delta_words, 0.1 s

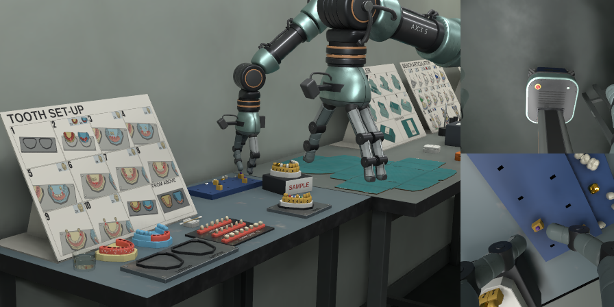R 53 416 1964, 0 100 0, -38 0 92, 61, tips 0 -19 145, 12 17 145, -12 102 129. L 174 233 1148, 0 100 0, -56 0 83, 126, tips 0 75 145, 12 -74 147, -12 -74 147. Base. Camera 1293, 0 19 98, 100 -2 0

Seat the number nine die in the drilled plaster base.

R down 6 away 1 tipaway 0 close 1t500500500i500500500m500500500 L right 0 tipaway 0 B500500500
